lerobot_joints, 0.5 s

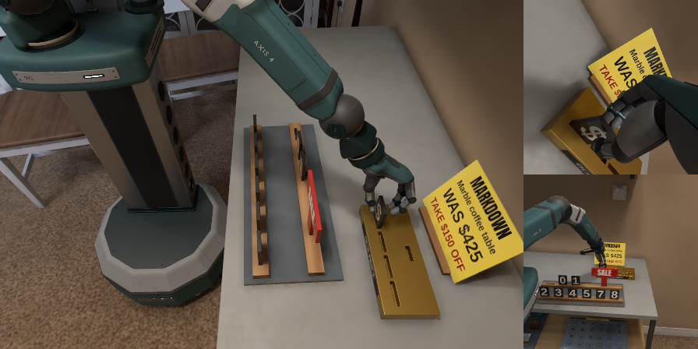R joints -67 72 61 8 -28, 345 681 78, 30 -2 -95, 1 100 -2, 24, tips 15 27 124, 21 66 125, 5 66 125. Torso joints 688. Base. Camera 735 448 663, -64 -2 -77, 1 100 -4
{"j1.pos": -67.5, "j2.pos": 72.3, "j3.pos": 60.8, "j4.pos": 7.7, "j5.pos": -28.1, "grip.pos": 25, "thumb_x.pos": 15.1, "thumb_y.pos": 26.9, "thumb_z.pos": 124.4, "index_x.pos": 21.0, "index_y.pos": 66.1, "index_z.pos": 125.1, "middle_x.pos": 4.6, "middle_y.pos": 66.3, "middle_z.pos": 125.2, "t1.pos": 688.4, "forward.pos": 0.0, "left.pos": 0.0, "turn_left.pos": 0.0}

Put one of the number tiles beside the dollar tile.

{"j1.pos": -68.7, "j2.pos": 56.5, "j3.pos": 84.7, "j4.pos": -0.1, "j5.pos": -26.2, "grip.pos": 25, "thumb_x.pos": 15.2, "thumb_y.pos": 26.9, "thumb_z.pos": 124.4, "index_x.pos": 21.0, "index_y.pos": 66.9, "index_z.pos": 125.1, "middle_x.pos": 4.6, "middle_y.pos": 67.0, "middle_z.pos": 125.3, "t1.pos": 688.3, "forward.pos": 0.1, "left.pos": 0.0, "turn_left.pos": 0.0}
